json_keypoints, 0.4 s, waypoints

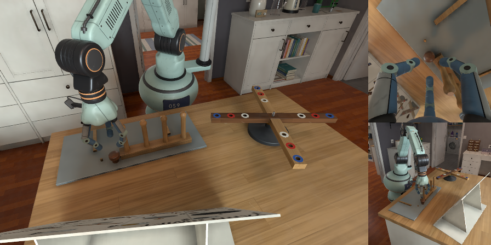R 414 -321 99, 0 1 -100, -42 91 1, 47, tips 0 -32 147, 27 16 147, -27 16 147. Base. Camera 896 -249 515, -74 25 -63, 32 95 0
{"arm": {"points": [414.5, -321.3, 218.9, 427.8, -351.0, 98.7, 400.1, -290.2, 99.2], "thumb": [0.0, -31.5, 146.9], "index": [27.0, 15.9, 146.8], "middle": [-27.2, 15.8, 146.5]}, "base": [0.0, 0.0, 0.000]}

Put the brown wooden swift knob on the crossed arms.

{"arm": {"points": [414.5, -320.5, 190.0, 428.1, -351.2, 70.1, 400.7, -290.2, 70.0], "index": [26.9, 15.8, 146.8], "middle": [-27.7, 16.2, 146.6]}}
